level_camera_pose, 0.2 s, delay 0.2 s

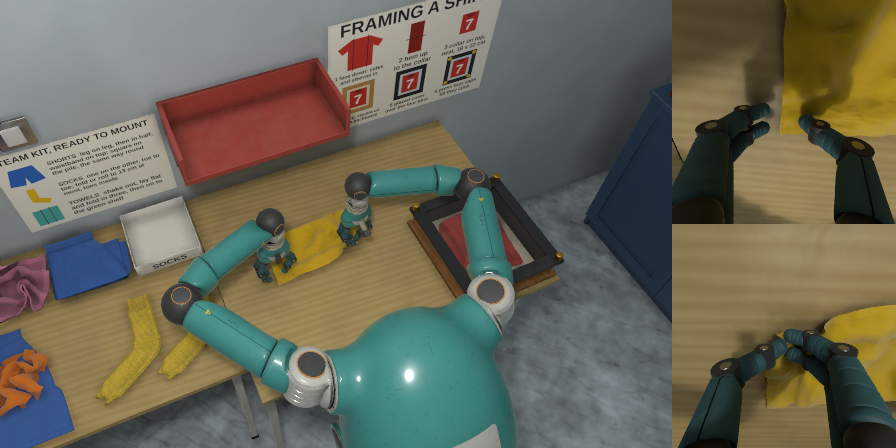R 69 1454 1007, -1 100 -1, -91 -1 -42, 0, tips 0 -5 142, 12 8 144, -12 8 144. L -152 1462 895, 0 100 -1, 91 1 41, 31, tips 0 25 145, 12 -23 147, -12 -24 147. Base. Camera 1491, 1 81 59, 100 -1 0
R517863502499600499409499458000t500500500i500500500m500500500 L462866474500600499591501541031t500500500i500500500m500500500 B500500500

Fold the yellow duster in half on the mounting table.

R516859506t500516491i500488494m500488495 Li500501500m500501500
